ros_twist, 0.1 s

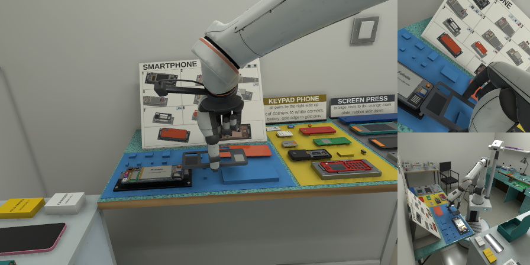R 463 -299 71, -2 0 -100, 49 -87 -1, 47, tips 22 20 177, 21 112 177, 9 64 89, -15 61 79, -31 60 72. Camera 199 216 378, 47 -79 -39, -87 -48 -6

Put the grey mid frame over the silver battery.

twist: {linear: {x: 0.209, y: 0.106, z: -0.024}, angular: {x: 0.00, y: 0.00, z: 0.00}}
gripper: {position: 0.032}
thumb: {thumb_x: 0.000, thumb_y: 0.000, thumb_z: 0.000}
index: {index_x: 0.000, index_y: 0.000, index_z: 0.000}
middle: {middle_x: 0.000, middle_y: 0.000, middle_z: 0.000}
ring: {ring_x: 0.000, ring_y: 0.000, ring_z: 0.000}
little: {little_x: 0.000, little_y: 0.000, little_z: 0.000}
